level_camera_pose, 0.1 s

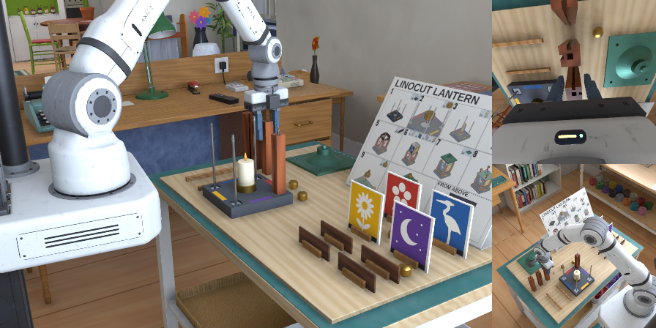R 43 425 1458, 0 100 0, 88 -1 48, 39. Base. Camera 1368, -1 33 94, 100 3 0
R511606614500600500588499548039 B500500500

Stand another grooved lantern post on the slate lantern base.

R511606614501600500588499548013
